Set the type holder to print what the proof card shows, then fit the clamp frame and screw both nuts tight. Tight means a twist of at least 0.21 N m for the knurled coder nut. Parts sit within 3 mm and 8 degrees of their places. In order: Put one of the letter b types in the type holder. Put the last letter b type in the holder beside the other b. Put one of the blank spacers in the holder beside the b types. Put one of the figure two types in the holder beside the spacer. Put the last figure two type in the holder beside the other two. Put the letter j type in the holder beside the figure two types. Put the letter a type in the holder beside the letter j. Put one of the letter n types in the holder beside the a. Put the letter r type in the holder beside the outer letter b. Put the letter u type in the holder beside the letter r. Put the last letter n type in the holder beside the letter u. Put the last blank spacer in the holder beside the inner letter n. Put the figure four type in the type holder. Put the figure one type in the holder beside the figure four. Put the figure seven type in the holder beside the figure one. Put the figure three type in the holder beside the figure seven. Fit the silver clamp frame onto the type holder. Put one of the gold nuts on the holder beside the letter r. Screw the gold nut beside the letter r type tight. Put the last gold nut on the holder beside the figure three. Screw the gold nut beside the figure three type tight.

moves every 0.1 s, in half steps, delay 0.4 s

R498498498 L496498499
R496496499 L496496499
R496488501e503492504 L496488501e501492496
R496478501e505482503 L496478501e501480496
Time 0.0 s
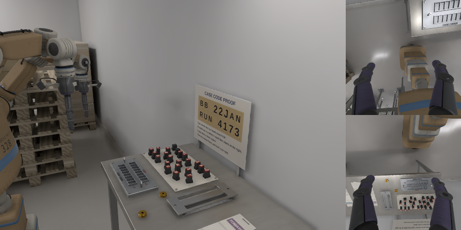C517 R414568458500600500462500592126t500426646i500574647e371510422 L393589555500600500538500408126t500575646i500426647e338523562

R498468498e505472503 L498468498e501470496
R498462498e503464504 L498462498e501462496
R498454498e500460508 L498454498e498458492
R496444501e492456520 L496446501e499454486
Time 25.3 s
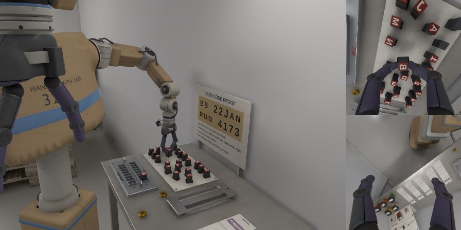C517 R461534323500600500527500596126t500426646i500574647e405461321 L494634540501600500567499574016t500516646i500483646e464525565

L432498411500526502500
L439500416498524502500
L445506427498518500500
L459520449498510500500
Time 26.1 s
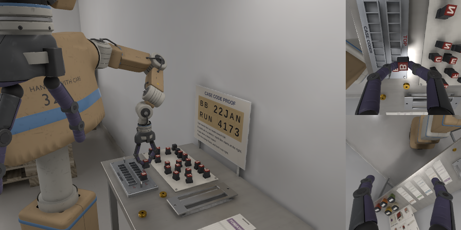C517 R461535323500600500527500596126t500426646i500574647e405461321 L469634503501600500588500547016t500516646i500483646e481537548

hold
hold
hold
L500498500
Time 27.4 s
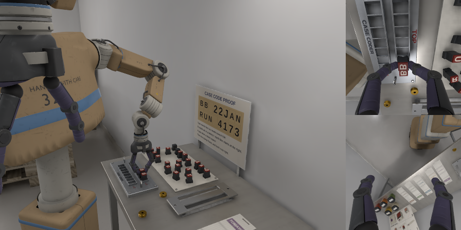C517 R461535323500600500527500596126t500426646i500574647e405461321 L467642501499600500589500545016t500516646i500483646e481541545

hold
hold
hold
hold
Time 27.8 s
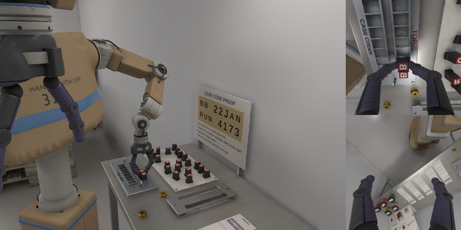C517 R461535323500600500527500596126t500426646i500574647e405461321 L467644501500600500589500545016t500516646i500483646e481542545

L496498503
hold
L498498500
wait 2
L498498500t500493498i500510497
Lt500501500i500501500
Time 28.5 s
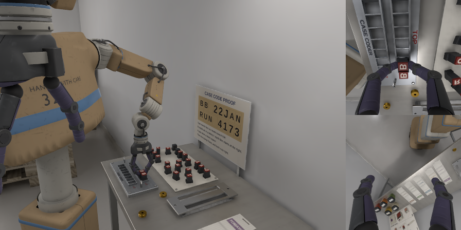C517 R461535323500600500527500596126t500426646i500574647e405461321 L467644502500600500589500545016t500516646i500483646e481542546

Lt500502500i500498500
Lt500504500i500496500
Lt500505500i500495500
hold
hold
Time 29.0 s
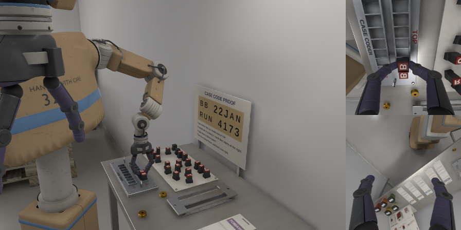C517 R461535323500600500527500596126t500426646i500574647e405461321 L467644502500600500589500545019t500518646i500482647e481542545

hold
L498484500
L498456500
L509450523
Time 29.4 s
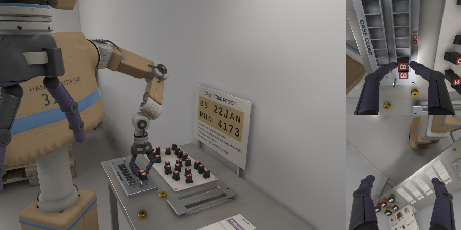C517 R461535323500600500527500596126t500426646i500574647e405461321 L467644502500600500589500545028t500523646i500478647e481542545

L526466562
L538484588
L544494597
L544498601500502500500
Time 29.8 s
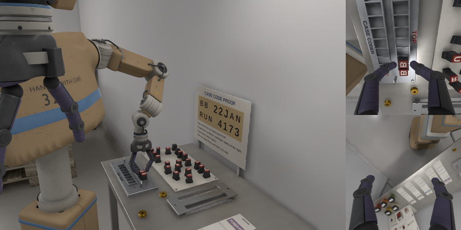C517 R461535323500600500527500596126t500426646i500574647e405461321 L467640502500600500589500545029t500523646i500477647e481540546

L547498603
L547496603
L546496599500502498500
L546496601
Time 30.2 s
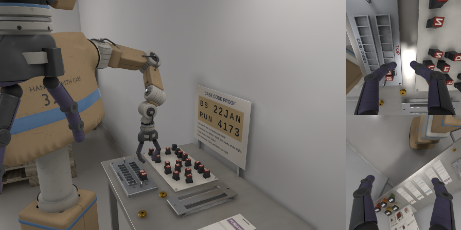C517 R461534323500600500527500596126t500426646i500574647e405461321 L476636521499600500589501545029t500523646i500477647e466528563

L544498597
L544498599
L544496601502502498500
L541496594e520504490
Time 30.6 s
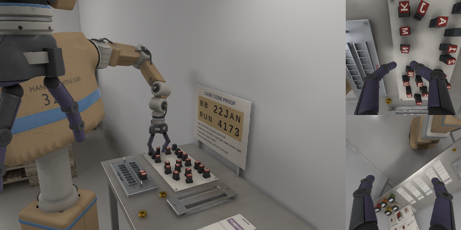C517 R461534323500600500527500596126t500426646i500574647e405461321 L486636544499600500590501544030t500523646i500477647e458524568

L537498586e533506483
L534502571e535514479
L525510554
L513518534502500500500
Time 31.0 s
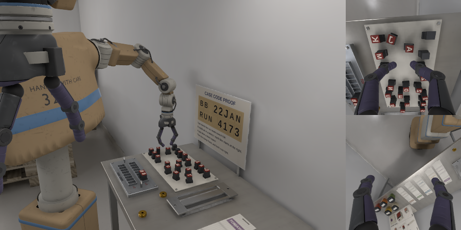C517 R461534323500600500527500596126t500426646i500574647e405461321 L496636566500600499590500543030t500523646i500477647e459524567

L505518515
L499512504
hold
hold
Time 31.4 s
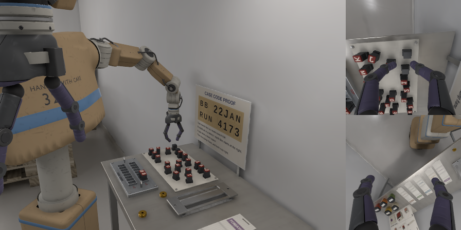C517 R461534323500600500527500596126t500426646i500574647e405461321 L502638580500600499590500543030t500523646i500477647e466529563

hold
hold
hold
L497496496
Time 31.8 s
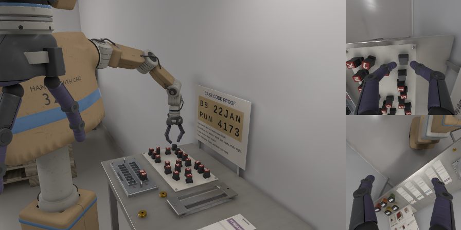C517 R461534323500600500527500596126t500426646i500574647e405461321 L503640581500600500590500543030t500523646i500477647e467530562

hold
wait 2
L498504498500502500500
L498514498
L499520496
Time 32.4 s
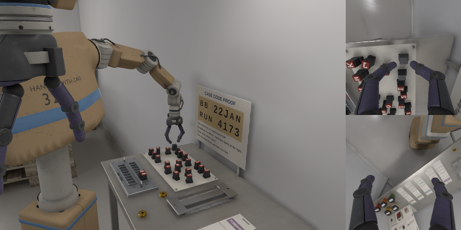C517 R461534323500600500527500596126t500426646i500574647e405461321 L503640581500600500590500543030t500523646i500477647e467530562

L498520498
L498516498
L498508498
L498502498
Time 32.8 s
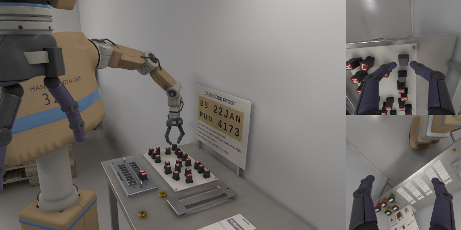C517 R461534323500600500527500596126t500426646i500574647e405461321 L503644581500600500591500542030t500523646i500477647e469533560

hold
hold
hold
Lt500494500i500505500
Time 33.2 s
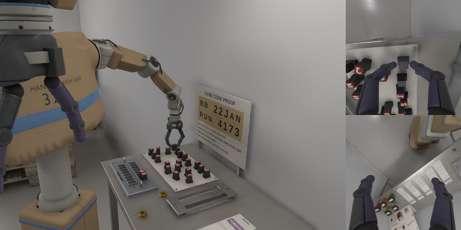C517 R461534323500600500527500596126t500426646i500574647e405461321 L503646581500600500591500542030t500523646i500477647e470535559

hold
Lt500494500i500505500
Lt500494500i500506500
Lt500498499i500502499
Lt500494497i500509496
Lt500490495i500517493
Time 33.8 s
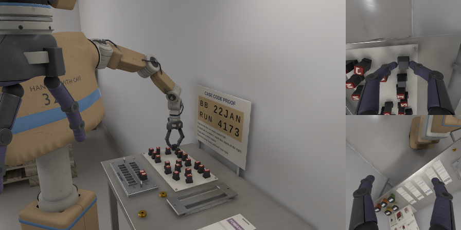C517 R461534323500600500527500596126t500426646i500574647e405461321 L503647581500600500591500542021t500518646i500481647e470535559

Lt500487495i500520492
L498486498
L496468499
L493450493
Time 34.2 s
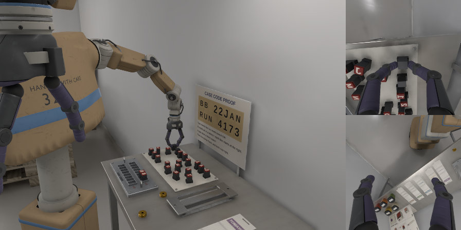C517 R461534323500600500527500596126t500426646i500574647e405461321 L503647581500600500591500542017t500516646i500482646e470535559

L488434482
L476440460
L459466428
L450486410
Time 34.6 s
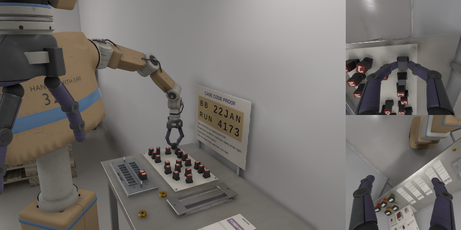C517 R461534323500600500527500596126t500426646i500574647e405461321 L503642581500600500591500542016t500516646i500483646e467530562

L449494404500498500500
L447496404
L447498404498498500500
L447498406
